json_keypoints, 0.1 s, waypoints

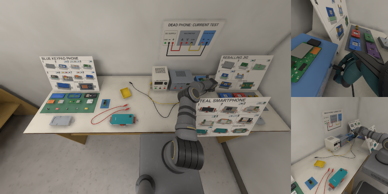R 578 -385 32, 49 13 -86, -14 -96 -23, 1, tips 13 29 89, 16 47 91, 5 38 53. Base. Camera 10 158 736, 57 0 -82, 0 -100 0
{"arm": {"points": [518.7, -401.0, 135.0, 579.6, -375.0, 34.3, 576.5, -395.5, 29.4], "thumb": [12.7, 28.7, 89.5], "index": [15.7, 46.9, 90.7], "middle": [5.4, 38.2, 52.7]}, "base": [0.0, 0.0, 0.000]}

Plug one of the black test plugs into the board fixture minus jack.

{"arm": {"points": [522.6, -413.0, 132.3, 583.4, -375.9, 35.2, 580.7, -394.6, 28.5], "thumb": [19.1, 47.1, 78.5], "index": [19.6, 29.0, 77.7], "middle": [5.4, 38.2, 52.4]}, "base": [0.5, -0.6, 0.001]}
